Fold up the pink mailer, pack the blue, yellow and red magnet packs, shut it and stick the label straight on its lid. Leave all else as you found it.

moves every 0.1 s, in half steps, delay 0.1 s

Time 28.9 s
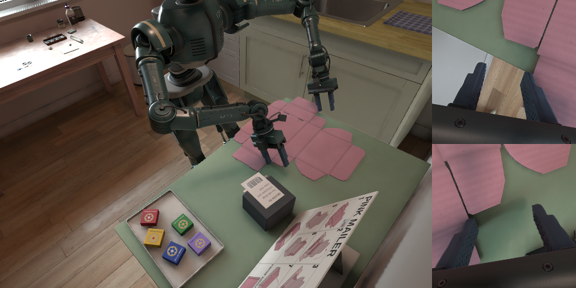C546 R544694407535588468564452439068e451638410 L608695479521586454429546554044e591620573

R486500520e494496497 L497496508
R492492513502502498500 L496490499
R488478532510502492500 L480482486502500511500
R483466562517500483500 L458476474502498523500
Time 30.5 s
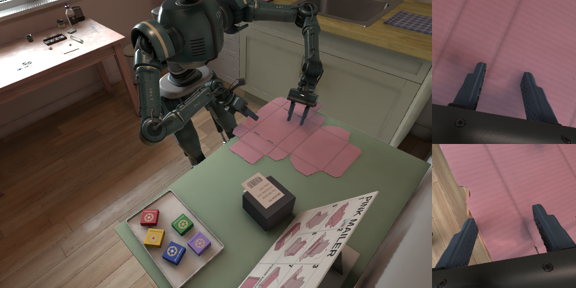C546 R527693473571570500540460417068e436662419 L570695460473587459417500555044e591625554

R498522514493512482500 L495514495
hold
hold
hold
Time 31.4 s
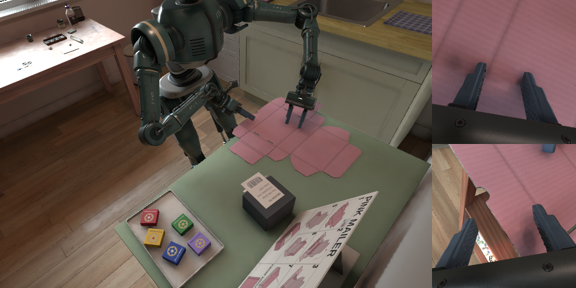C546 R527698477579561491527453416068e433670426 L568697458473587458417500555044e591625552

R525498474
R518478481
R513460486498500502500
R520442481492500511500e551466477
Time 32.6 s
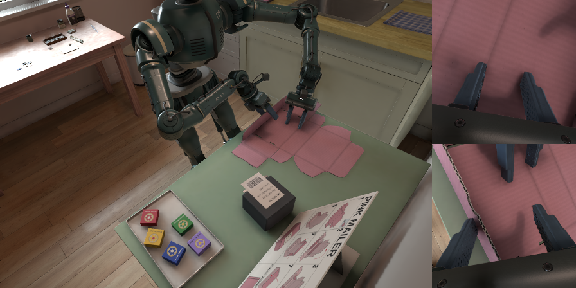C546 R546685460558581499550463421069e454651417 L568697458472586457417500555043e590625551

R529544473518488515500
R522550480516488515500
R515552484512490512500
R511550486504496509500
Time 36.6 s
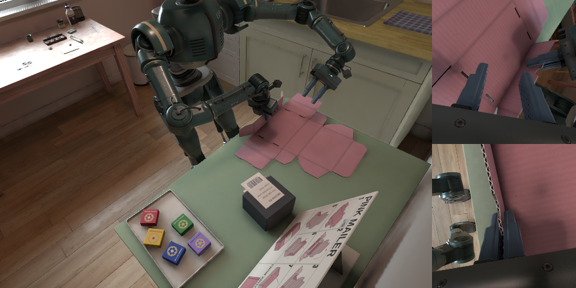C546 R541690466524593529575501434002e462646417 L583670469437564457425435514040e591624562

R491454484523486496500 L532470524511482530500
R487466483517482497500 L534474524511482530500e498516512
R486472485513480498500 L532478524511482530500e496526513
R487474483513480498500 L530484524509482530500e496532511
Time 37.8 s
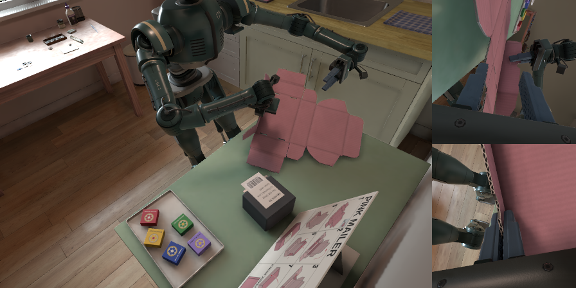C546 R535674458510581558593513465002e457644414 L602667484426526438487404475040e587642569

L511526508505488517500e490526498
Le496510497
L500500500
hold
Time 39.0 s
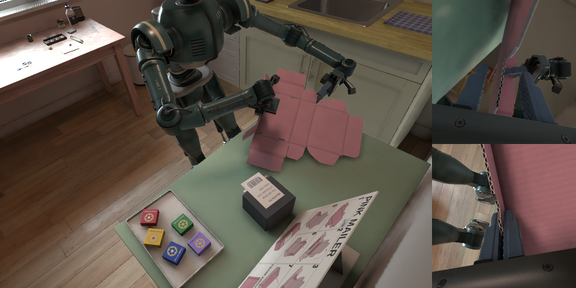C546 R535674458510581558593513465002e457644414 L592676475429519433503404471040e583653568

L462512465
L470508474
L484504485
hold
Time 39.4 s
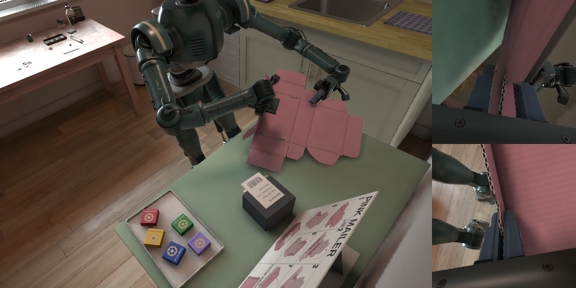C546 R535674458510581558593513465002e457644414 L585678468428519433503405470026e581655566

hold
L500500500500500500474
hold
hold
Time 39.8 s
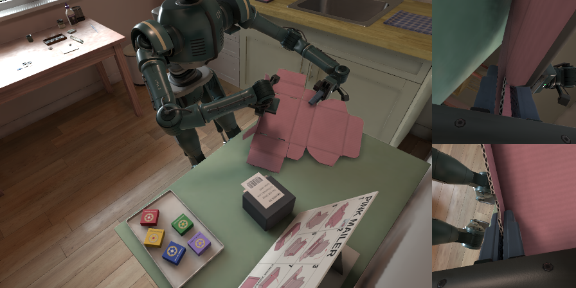C546 R535674458510581557593513465002e457644414 L585678468428519433503405470017e581656565

hold
L500500500498502498500
R500502502 L502498498492506486500
R500506502498500500500 L503494496486510475500
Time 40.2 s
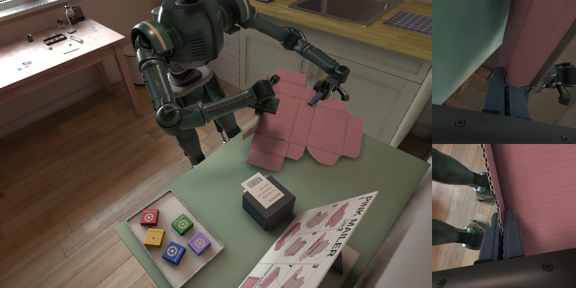C546 R535674458510581558593513465002e457644414 L585679468428519433501404472002e581656565

R500506502498500500500 L501492494485512469500
R500504502498502500500 L501494496484512467500
R501504504498502500500 L501494496484512467500
R502504502498502500500 L501494496484512467500e508484499
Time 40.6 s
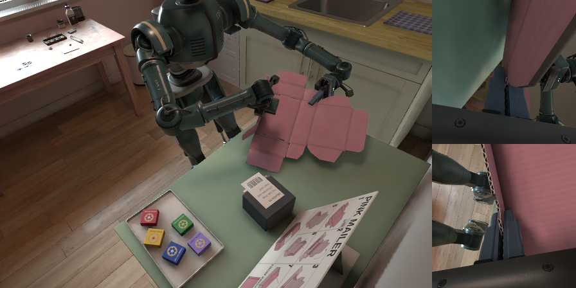C546 R535676459512582556592512463002e456644414 L585677467428528436477404483002e582654564

R502504502498502500500 L498496498482512466500
R502504502498502500500 L498498498482514466500
R504502503498506500500 L502496490483518469500
R506502503498510500500 L505496485485520471500
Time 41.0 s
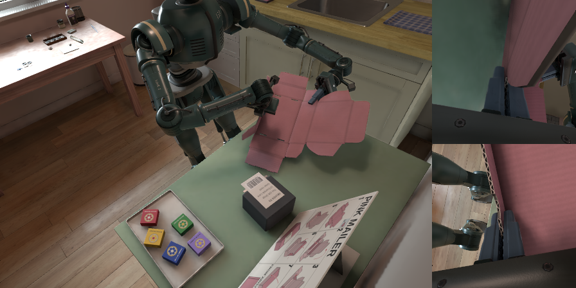C546 R536677459513583554591511461002e456644414 L585676466430536438457410496002e583652564

R508504503500512500500 L505498483485522471500
R509504504500512500500 L505498483483522470500
R509506506498512500500 L505500485481522472500
R509508506496512499500 L504504487480522474500
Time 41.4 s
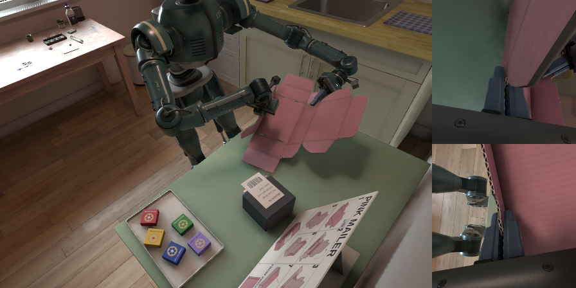C546 R538678460518584551587511451002e456645414 L586675462430544444439423517002e584650557

R509514506494512501500 L504510489478520476500
R511520508489512502500 L504516491476520477500
R511522508489512502500 L505520495473520479500
R511522508489512502500 L505522495471518479500
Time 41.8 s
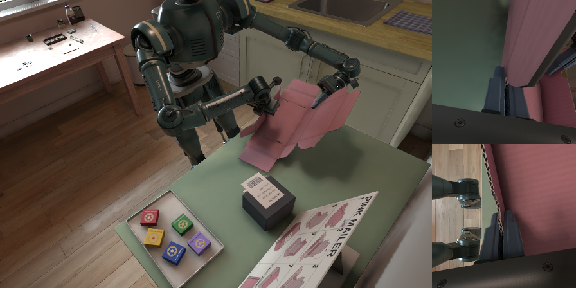C546 R540681462523587544581508442002e457645415 L587677459429546446431438538002e583650552

R511522506489512502500 L503522494471518479500
R511520506489512502500 L503522492471518479500
R511520506489510502500 L503524494471516479500e497504493
R511522506489510502500 L503524496471514481500
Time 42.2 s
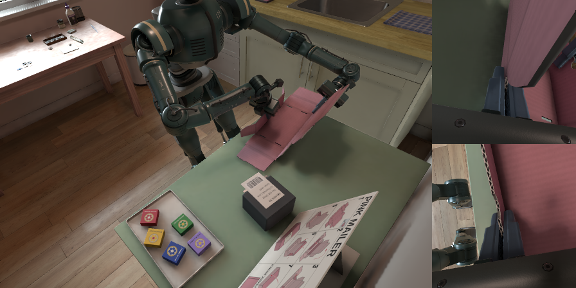C546 R542686463525590536576505435002e460646416 L588681458429545445429456555002e582652548

R509522504489508502500 L502524500469512480500
R508522503489506502528 L497524504467510478500
R506518503491504503500 L495520505467506478500
R504512503494504501500 L495514505471506479500
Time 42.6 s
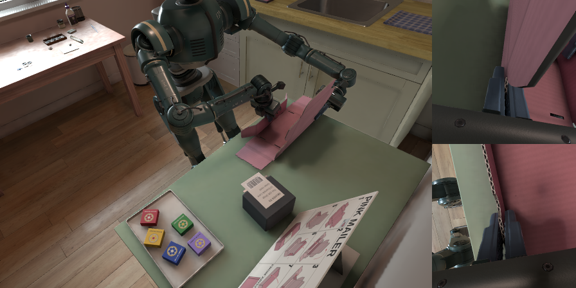C546 R545691464525593526571501429009e463647418 L588687458432541440430484569002e580655550

R500508500 L497510504484504485500
R500504500e502494498
hold
hold
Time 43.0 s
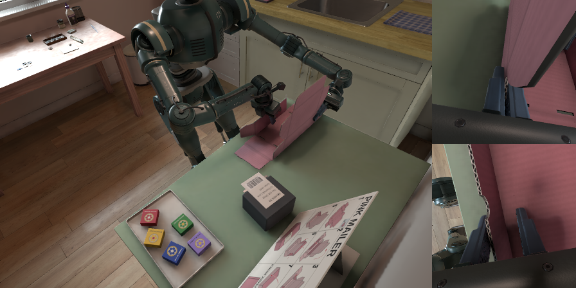C546 R545693465525594524570500428030e464647418 L587689459434541437430497571002e579658553

hold
hold
R489466492498500502526
R474434485497500504500
R456436486497500504500 L500500500498500498500
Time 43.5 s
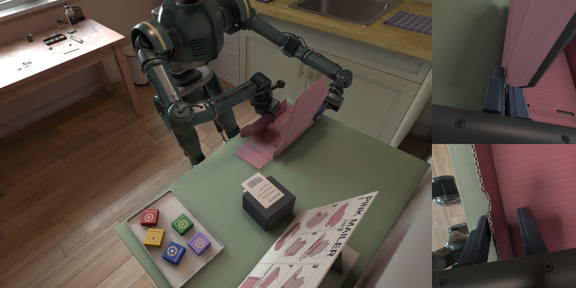C546 R544690464524594523570500428033e464645417 L587689459434541437430496571002e579658553

R439458491497500504500
R424480494497500504500
R417496499497498506500
R414502501
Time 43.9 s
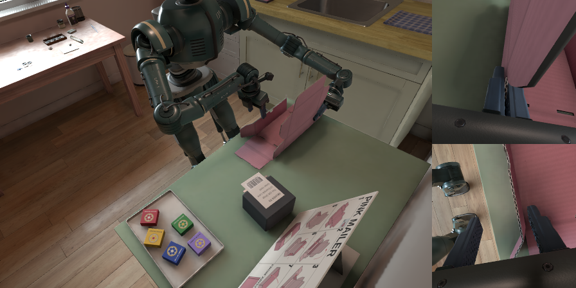C546 R529680461522595521570499428056e455640412 L587689459434541437430497571002e579658554

R416510501497500504500
R437548501
R462582499
R474572485
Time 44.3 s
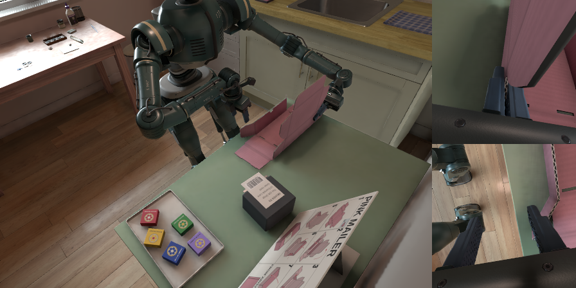C546 R514687462520596519570500429056e442642410 L587689459434541437430497571002e579658554

R478542465
R489520451
R504506446
R522500445
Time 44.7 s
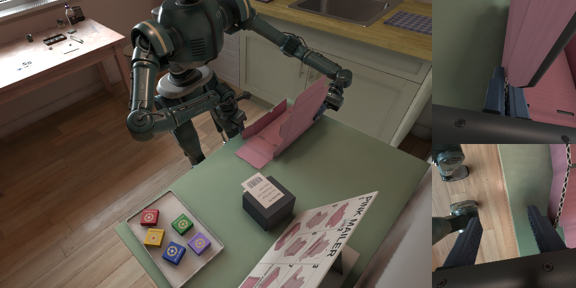C546 R510695455520596519570500429056e433645410 L587689459434541437430497571002e579658554

R538500450
R552500461e539492499
R562500475
R568496494
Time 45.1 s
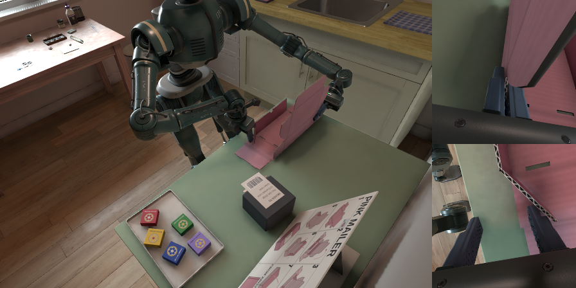C546 R518695445520596519570500429056e436643410 L587689459434541437430497571002e579658554

R567494514500500500490
R557488533
R543488544498500500460
R526492545498500500460
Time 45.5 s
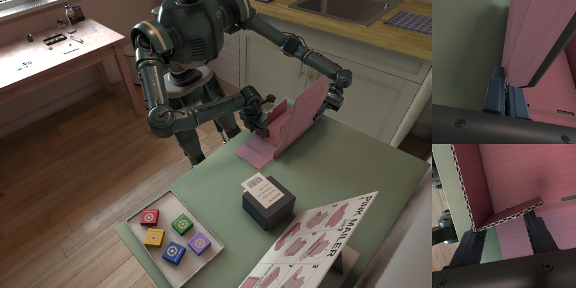C546 R532694448519596519570500429042e449644412 L587689459434541437430497571002e579658554

R518494538500500498462
R508498522
hold
R500500500500500500500
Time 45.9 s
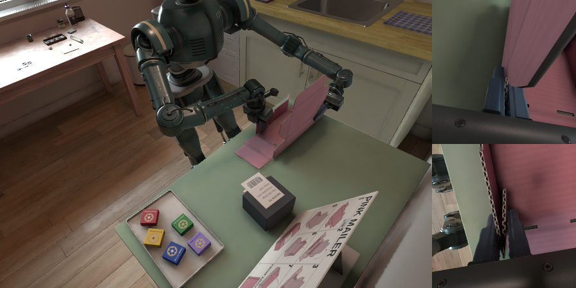C546 R535693455520596519570500429008e456644414 L588689459434541437430497571002e579658554

R500500500500500500523
R502500498
R501500494
R495498483
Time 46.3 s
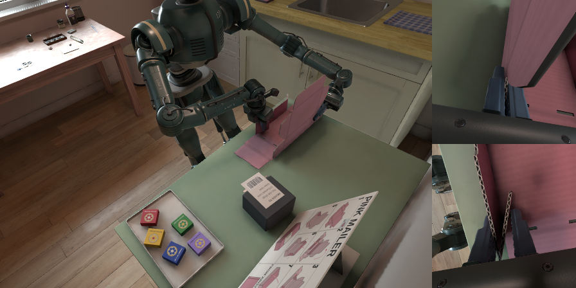C546 R536693454520596519570500428023e456645414 L587689459434541437430497571002e579658554

R485496471
R465490455500500500497
R453482443502500498490
R470476428512500490472
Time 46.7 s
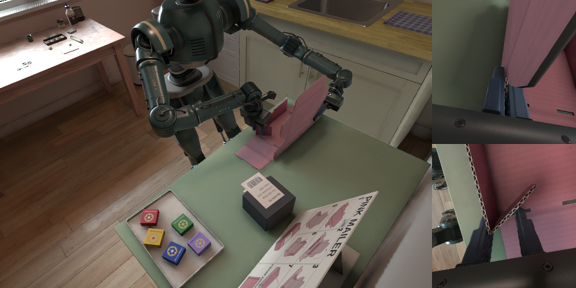C546 R532692449520596519570500428028e451643412 L587689459434541437430497571002e579658554

R499472416522498480500
R526474413525498474500
R544476416525500474500e492504501
R555480419522502478500e520500502
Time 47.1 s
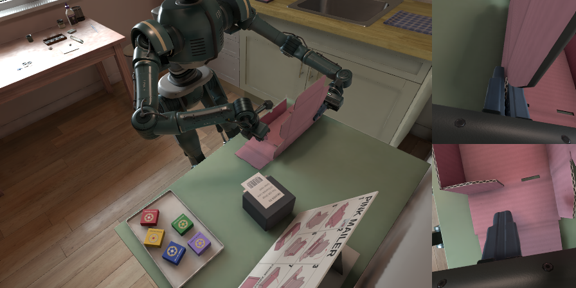C546 R532685429534588534570500429000e439642409 L587689459434541437430497571002e579658554

R559486423515500482500
R559504433508500489500
R552524450
R519540493494504497500
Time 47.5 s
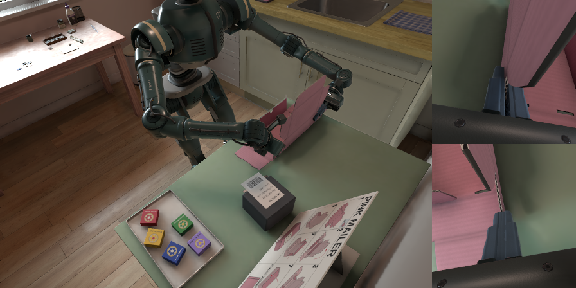C546 R544684413543579543570500429000e447643411 L587689459434541437430497571002e579658554

R486544534487510494500
R468530555479516490500
R470510564474518489500
R482502564469518490500
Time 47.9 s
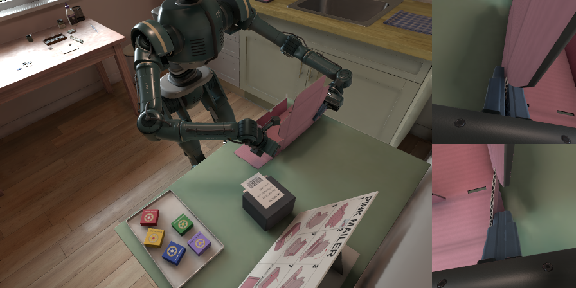C546 R542691420551581529563488423000e441647411 L587689459434541437430497572002e579658554

R496500556468516496500
R515498552467512502500
R530496546464510508500
R549498535464508510500
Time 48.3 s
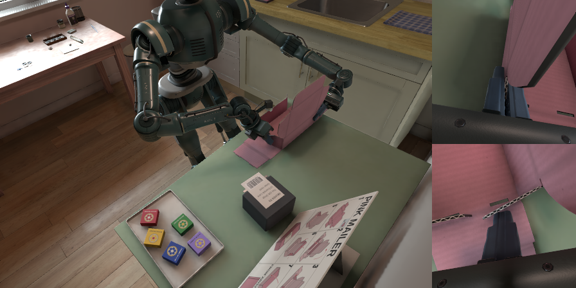C546 R542691432554584503555468423000e438647411 L587689459433541438431497572002e579658553

R561498523464506510500
R561500509466506508500
R553500499470504507500
R529500497481502505500
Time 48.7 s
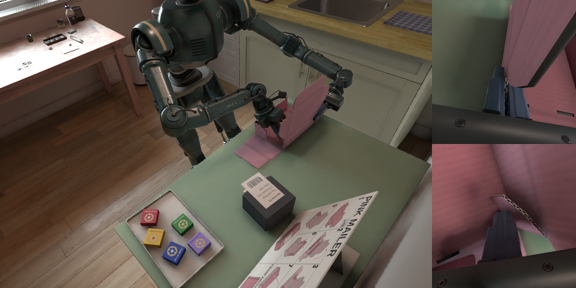C546 R554691436548585478553452430000e458647416 L587689459434541437430497571002e579658554

R504500499496500499500
R474502499512500492500
R450502497525498486500e418508473
R438502485532494492500e404496468
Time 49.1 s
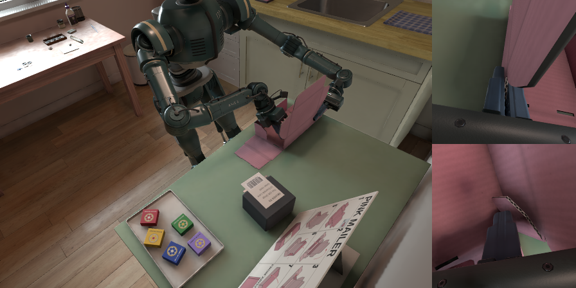C546 R553691436550584479552451430000e460647417 L587689459434541437430497571002e579658554

R438498471534492502500
R440498463532490512500
R438496458529488519500
R440494459519488528500
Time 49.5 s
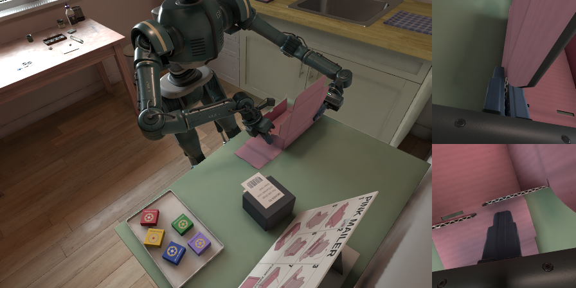C546 R540691430548588502558471424000e442645411 L587689459434541437430497571002e579658554

R438494460514490533500
R434496458512490533500
R431502453511490530500
R427510442506494521500
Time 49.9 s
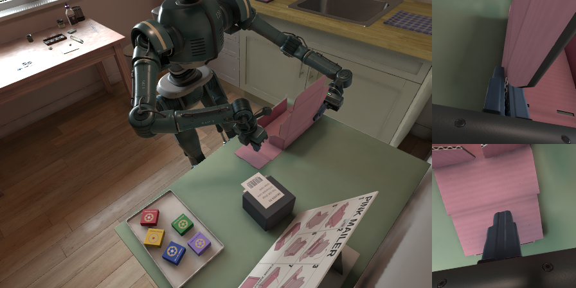C546 R526690420526595515568493427000e437639408 L587689459434541437430497571002e579658554

R432518439504496511500
R456516460
R486506487
hold
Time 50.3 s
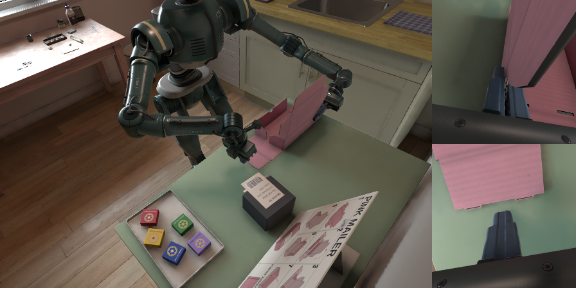C546 R514693410518597519571500429000e430638408 L587689459434541437430497571002e579658554

hold
R500506502498502500500 L502496500495500503500
R499512504500504498500 L502490500490500508500
R503512507507502493500 L502488500488500512500
